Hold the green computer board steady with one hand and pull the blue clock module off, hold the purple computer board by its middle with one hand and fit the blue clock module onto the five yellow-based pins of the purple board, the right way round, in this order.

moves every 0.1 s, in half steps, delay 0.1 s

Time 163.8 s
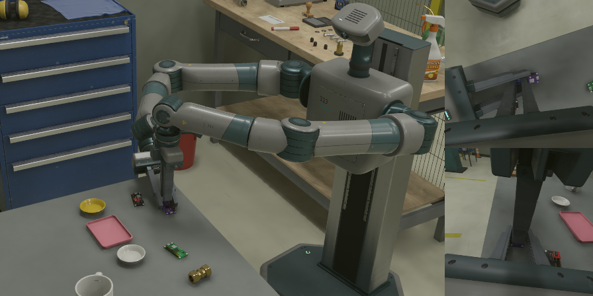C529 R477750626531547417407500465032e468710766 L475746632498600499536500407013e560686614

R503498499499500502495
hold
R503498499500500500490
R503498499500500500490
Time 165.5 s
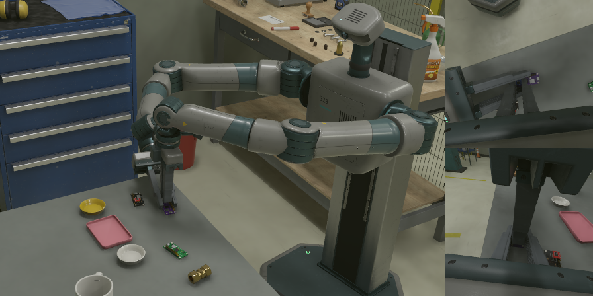C529 R477750626531547417407500464029e468710766 L475748632498600499535500406013e560686614

L504516500
L504516500
L504518500
L504520500
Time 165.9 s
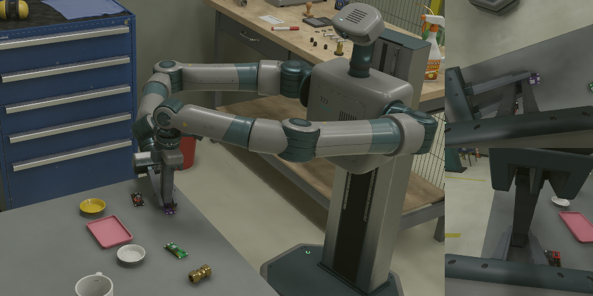C529 R477750626531547417406499465029e468710766 L475748632497600499535500407013e560686614

L504518500
L503498499
hold
hold
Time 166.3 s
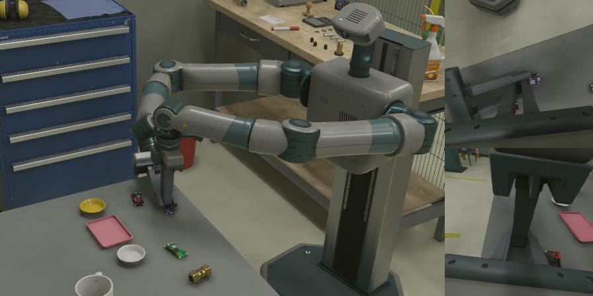C529 R477750626531547417406499465029e468710765 L475749632497600499535500407013e560687614

hold
L504498500
hold
hold
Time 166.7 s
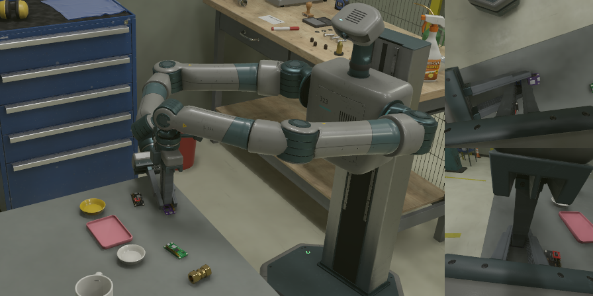C529 R477750626531547417406500465029e468710766 L475749632498600499535500407013e560687614

hold
L504496500
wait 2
L504496500501500498510
L504496500501500498509
hold
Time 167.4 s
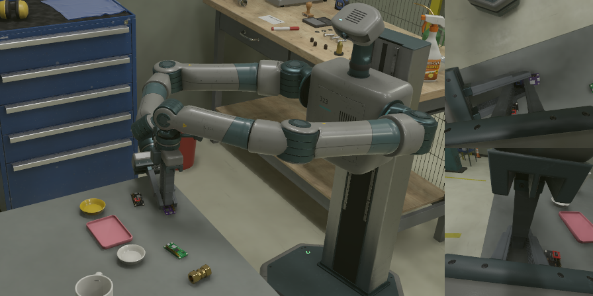C529 R477750626531547417406500465029e468710766 L475749632498600499535500407023e560686614

hold
R503498499500500500513
hold
hold
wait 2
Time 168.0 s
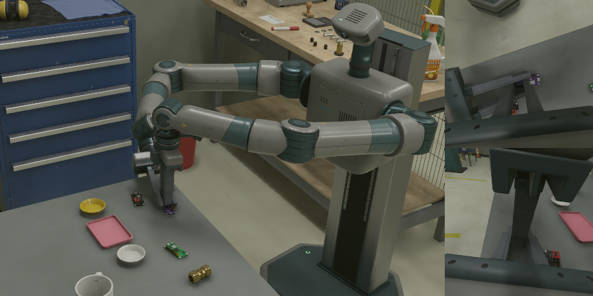C529 R477750626531547417407500465033e468710766 L475749632498600499535500407022e560686614

hold
R504492500 L503492499499500502504
R504476500 L503476499
R503454502 L506454499
R503428514 L512430493500500500500
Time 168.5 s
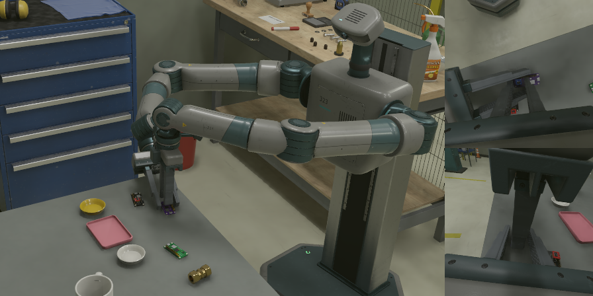C529 R477749626531547417407500465042e468710766 L475748632498600499535500406026e560686614

R503412528 L521414485
R502410549 L536410471
R504420560 L546420463e531454467
R504440557 L543438463
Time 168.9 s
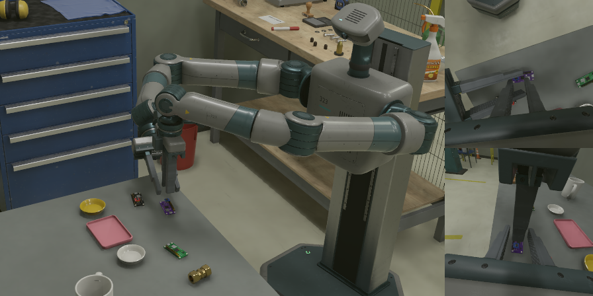C529 R477737629531547417406500465042e468704770 L477736630498600499536500407026e562680613

R505456544 L535456472
R503474525 L520474484
hold
hold
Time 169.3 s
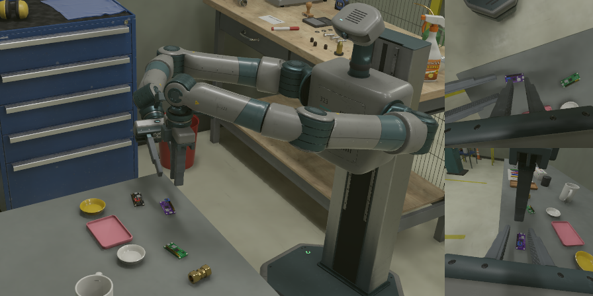C529 R477729637531547417406500465042e470700777 L483728625498600499535500406026e567674608

hold
hold
hold
hold
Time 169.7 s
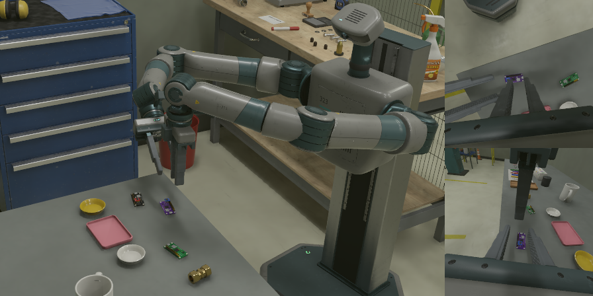C529 R477728638531547417406500465042e470700778 L483727625498600499535500406026e567674608

hold
hold
hold
hold
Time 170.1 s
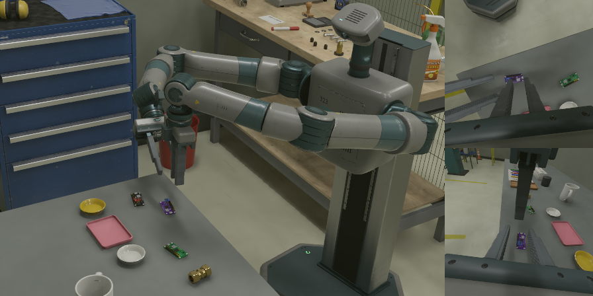C529 R477728638531547417407500465042e470700778 L483727625498600499535500406026e567674608

hold
hold
hold
hold
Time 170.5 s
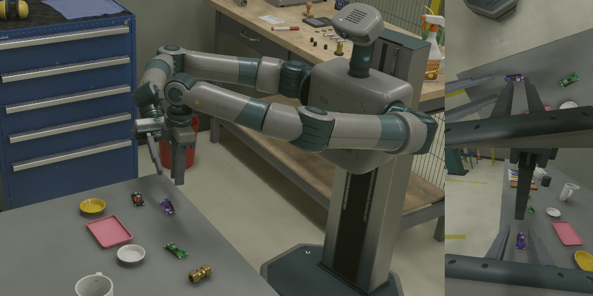C529 R477728638531547417407500465042e470700778 L483727625498600499535500406026e567674608

done
